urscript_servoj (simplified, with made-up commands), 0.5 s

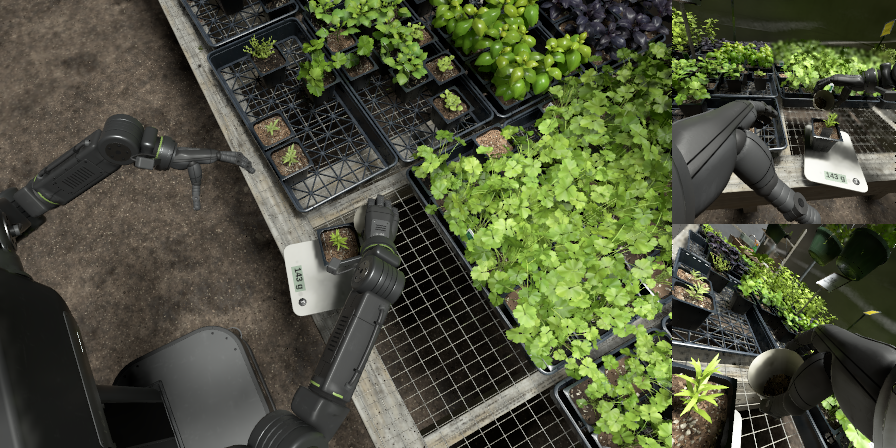R joints 51 5 -50 59 66 -40 -27, 638 94 150, 16 35 -92, 56 74 38, 54, tips 12 7 105, 18 75 105, 3 73 105, -10 68 102, -23 70 92. L joints -21 34 25 134 67 -64 38, 400 257 219, 16 -72 -67, -98 -21 0, 81, tips 13 24 95, 18 -103 96, 3 -103 97, -10 -103 94, -24 -98 77. Torso joints 736. Camera 419 -178 1007, 17 32 -93, 89 -45 0
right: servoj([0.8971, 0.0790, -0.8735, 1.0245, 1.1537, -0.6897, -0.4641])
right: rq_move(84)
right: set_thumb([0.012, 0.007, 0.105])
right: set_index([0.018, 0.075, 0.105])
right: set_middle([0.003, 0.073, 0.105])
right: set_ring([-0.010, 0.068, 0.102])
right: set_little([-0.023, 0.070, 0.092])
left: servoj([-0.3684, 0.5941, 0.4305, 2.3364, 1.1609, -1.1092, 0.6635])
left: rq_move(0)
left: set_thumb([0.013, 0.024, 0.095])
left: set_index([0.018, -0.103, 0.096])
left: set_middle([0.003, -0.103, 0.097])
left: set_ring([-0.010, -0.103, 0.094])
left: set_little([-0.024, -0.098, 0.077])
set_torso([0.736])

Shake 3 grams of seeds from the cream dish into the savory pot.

right: servoj([0.9006, 0.0749, -0.8730, 1.0179, 1.1627, -0.6896, -0.4825])
right: rq_move(131)
right: set_thumb([0.013, 0.022, 0.103])
right: set_index([0.018, 0.065, 0.105])
right: set_middle([0.003, 0.067, 0.104])
right: set_little([-0.023, 0.069, 0.092])
left: set_ring([-0.010, -0.102, 0.095])
left: set_little([-0.024, -0.100, 0.076])
